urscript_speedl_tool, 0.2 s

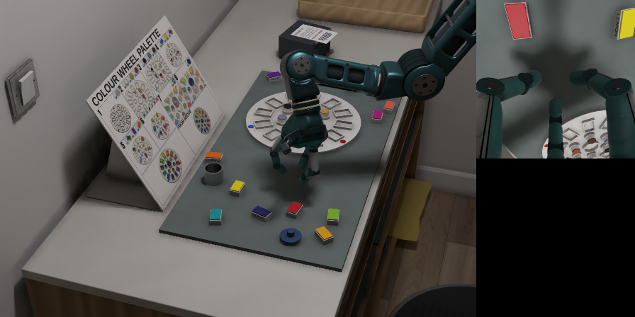R 103 1057 1420, -15 99 8, -46 -14 87, 42, tips 0 -30 152, 25 15 152, -25 15 153. Base. Camera 1121, -1 58 81, 100 3 0

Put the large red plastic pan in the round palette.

speedl(in_tool([0.093, -0.150, -0.009, 0.20, -0.51, -0.22]), a=5)
rq_move(182)
set_thumb([0.000, 0.000, 0.000])
set_index([0.000, 0.000, 0.000])
set_middle([0.000, 0.000, 0.000])
set_base([0.000, 0.000, 0.00])
